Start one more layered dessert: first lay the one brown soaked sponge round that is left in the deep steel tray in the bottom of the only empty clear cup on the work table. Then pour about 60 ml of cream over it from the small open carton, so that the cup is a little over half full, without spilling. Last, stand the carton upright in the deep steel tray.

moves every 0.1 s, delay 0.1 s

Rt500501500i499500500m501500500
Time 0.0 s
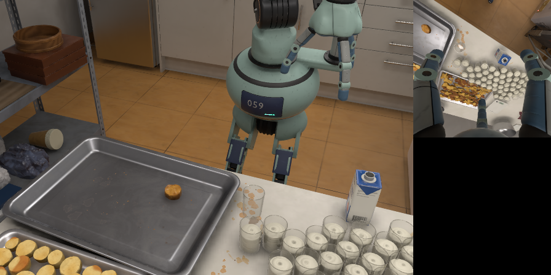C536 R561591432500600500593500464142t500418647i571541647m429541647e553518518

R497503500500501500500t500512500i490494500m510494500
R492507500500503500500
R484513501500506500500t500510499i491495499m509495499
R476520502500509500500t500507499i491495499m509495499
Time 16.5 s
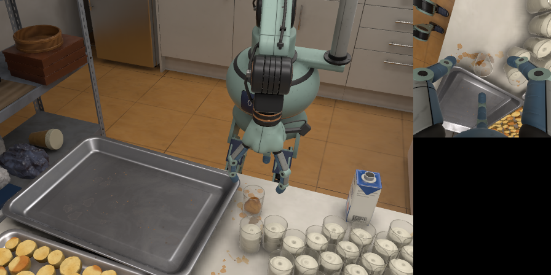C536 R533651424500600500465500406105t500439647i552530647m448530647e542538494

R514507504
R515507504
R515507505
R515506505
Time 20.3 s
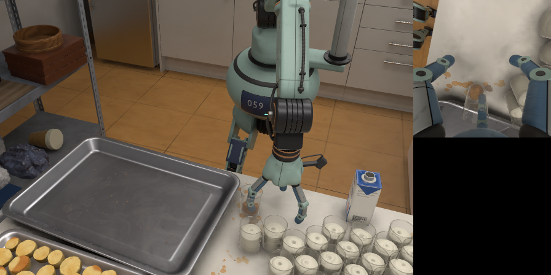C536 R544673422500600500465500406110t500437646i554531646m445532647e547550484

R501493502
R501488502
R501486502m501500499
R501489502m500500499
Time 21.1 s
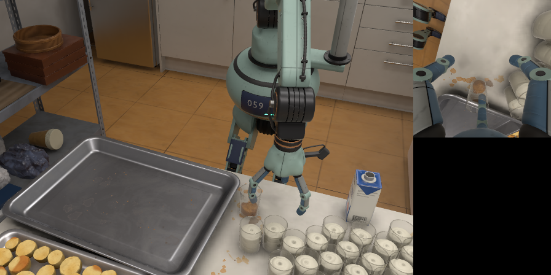C536 R545667423500600500465500406110t500437646i554531646m445532646e547546487

R499494500
R499486501
R499476503
R500469503499501500500t500499500i501501500m499500500
R505473505494504497500
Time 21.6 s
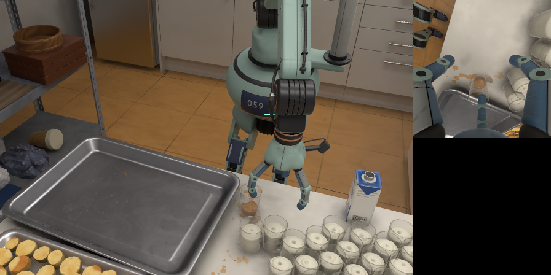C536 R544661424500600500465500406110t500437646i554531646m445532646e547542490

R512482507490506495500
R516488508487508494500
R520492509486509494500
R523495511486509494500
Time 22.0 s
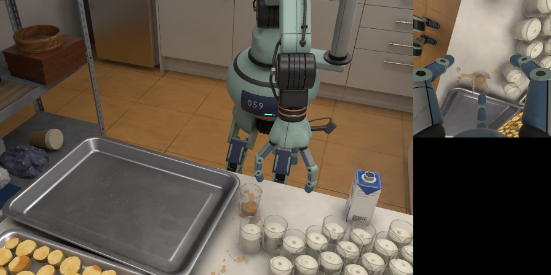C536 R549652426505599486457490410111t500436646i555532647m445531646e548532499

R525497512486509495500
R528498513486509496500
R532499515485509496500
R535500517484508497500
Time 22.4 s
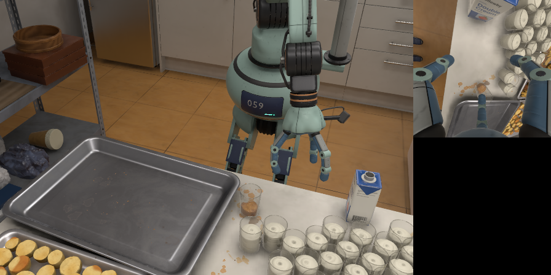C536 R560650431508593464444475421111t500436646i555532647m445531646e551525507

R537501517484508498500
R541503516484507500500
R541505515484506502500
R537506513484505504500
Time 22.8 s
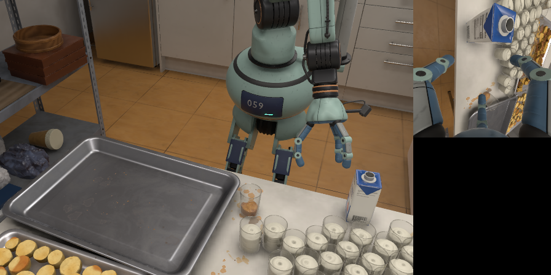C536 R576651437505581442434459437111t500436646i555532647m445531646e560523510

R535507512483504506500
R531508509483503507500
R526508505484503507500
R521507502484504508500
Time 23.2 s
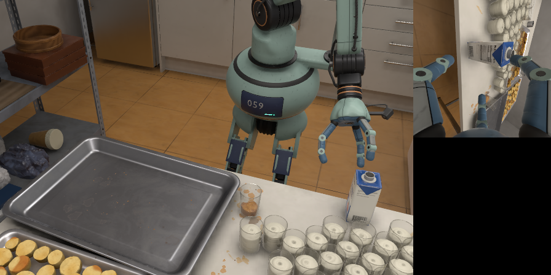C536 R591654441494565424435440453111t500436646i555532647m445531646e576530505

R517507501484504508500
R514507499485504507500
R511507497486504506500
R506505497490503505500
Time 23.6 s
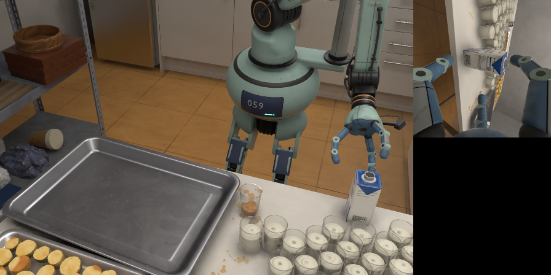C536 R599656441482545413441424473111t500436646i555532647m445531646e594543499

R503503499494502503500
R501501500497501501500
R500501499498501501500
R500501499
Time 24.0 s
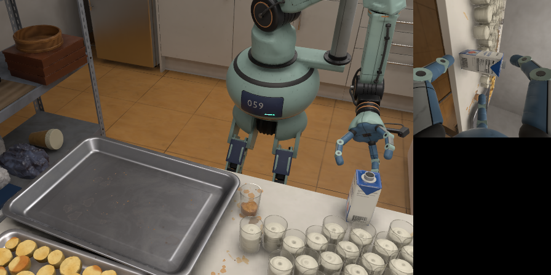C536 R600657441477535409444419483111t500436646i555532647m445531646e600550497

hold
hold
R500502495t500502500i499499500m502499500
R500504489t500506501i494496501m507497501
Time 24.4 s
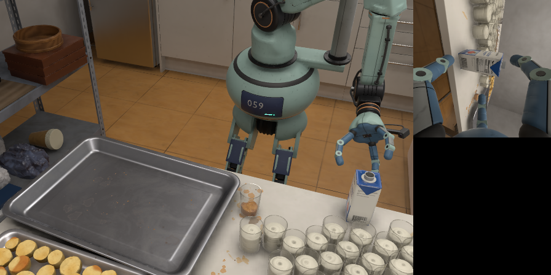C536 R600657440477534409444418484111t500436646i555532647m445531646e601551497

R500507481t500505500i496497500m505498500
R499510474t500502500
R497511473t500504500i494497500m506496500
R495510475t500501500i496498500m503498500
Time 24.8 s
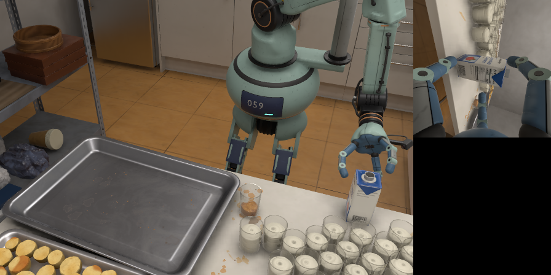C536 R600661431476534409445418484101t500441647i551529647m450529647e599554493

R495507480t500502500
R495506484t500503500
R496505488t500501500i497498500m504498500
R496503490t500505500i492495500m508495500
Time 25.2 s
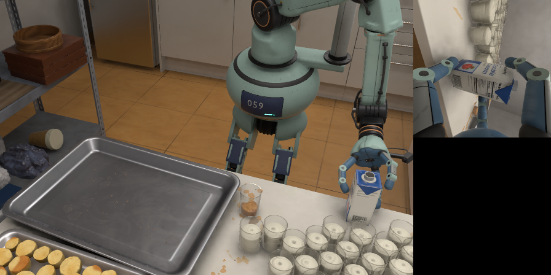C536 R598664422476534409445418484093t500444647i547527647m453527647e595558489

R498502495t500501500i498499500m502499500
Rt500501500i502502500m497502500
Rm495503500
Rt500505500i494497500m505497500
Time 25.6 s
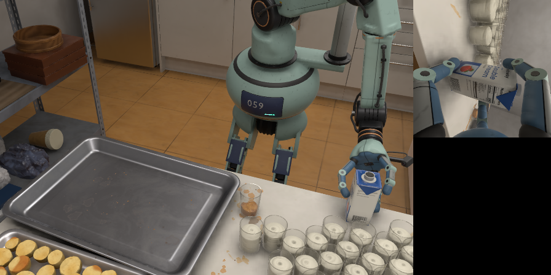C536 R597665421476534409445418484089t500446647i545526647m455526647e594560488

Rt500512500i490494500m510494500
Rt500512500i490494500m510494500
Rt500512500i490494500m499501500
Rt500502500i499499500m502499500
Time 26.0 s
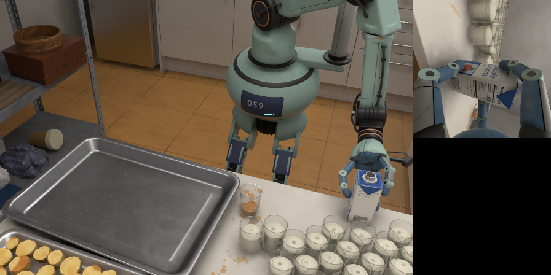C536 R597665421477534409444418484073t500456647i537521647m460523647e594560488

Rt500503499i496498499m507496499
Rt500503498i494497498m511493498
Rt500504499
Rt500506499i492497498m512493498
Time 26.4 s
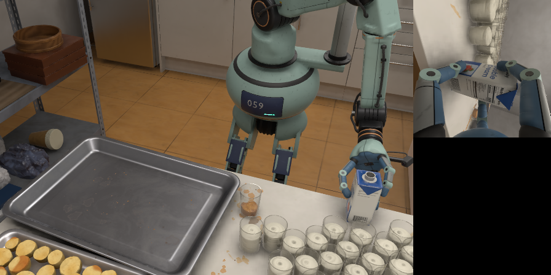C536 R597665421477534409444418484069t500458646i534518646m459524647e594560488

hold
hold
R500494500i494498499
R499487500
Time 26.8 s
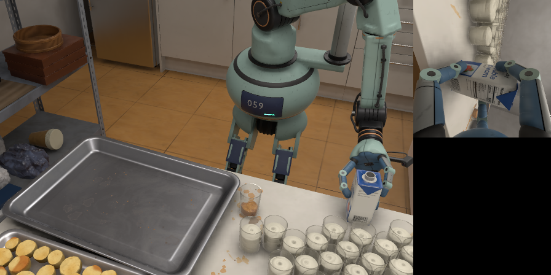C536 R597665421477534409444418484067t500459646i533517646m459523647e594560488

R496478500500500498500
R490473500499500495500
R479478499498500490500
R469488499497499486500i495502499m512495498
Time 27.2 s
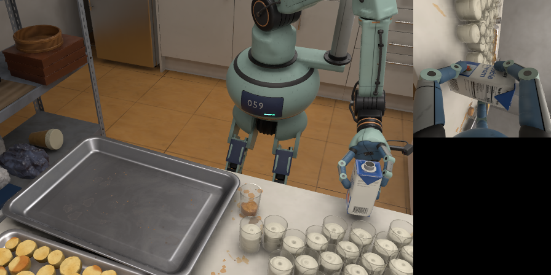C536 R594655421479534408440422485065t500460646i532514646m459522647e590552490

R465496498497498485500
R464499498496498484500
R465501499496499484500
R465501499497499484500
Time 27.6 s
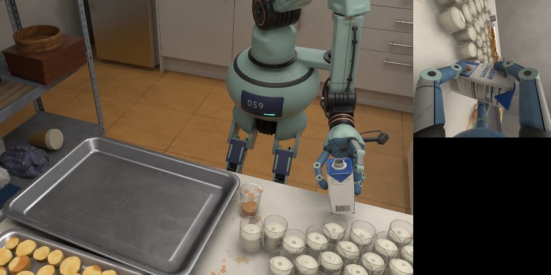C536 R579654420489533406424437487065t500460646i532514645m459522647e577548488

R464500499497498484500
R465500499496498484500
R467501499496499485500i495503499m513496498
R471501499497499486500
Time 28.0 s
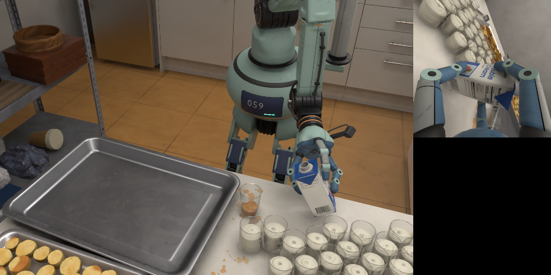C536 R564654420499529404411456488065t500461646i532515645m458522647e561549484

R478501500498499490500t500505499i494500499m514494498
R487500500499499495500
R494499500499500498500
R497499500499500499500
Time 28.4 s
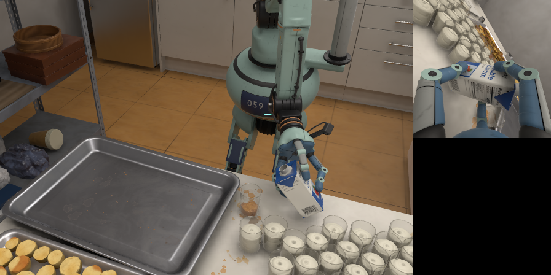C536 R556655420504527404406468487064t500462646i531514645m458523647e550551483

R499500500
hold
hold
hold
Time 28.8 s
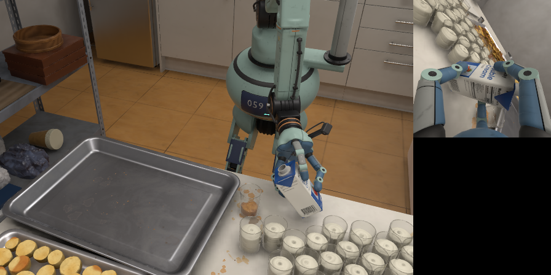C536 R556655420504526404406468488064t500462646i531514645m458523647e549552483

hold
hold
hold
hold
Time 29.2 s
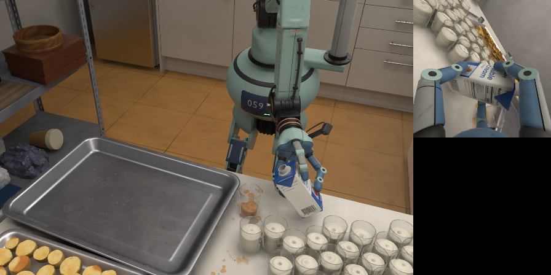C536 R556655420504526404406468488064t500462646i531514645m458523647e549552483

hold
hold
hold
R497499501500500498500
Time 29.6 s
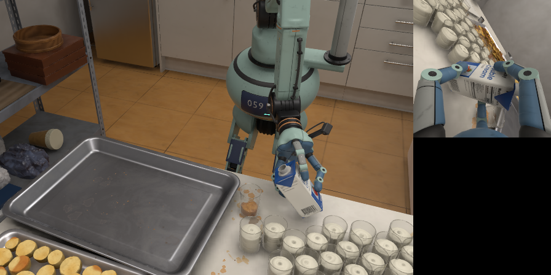C536 R556655420504526404406468488064t500462646i531514645m458523647e549552483

R494500501500500495500
R490500502499500491500
R487500502498500489500
R485500503497500488500
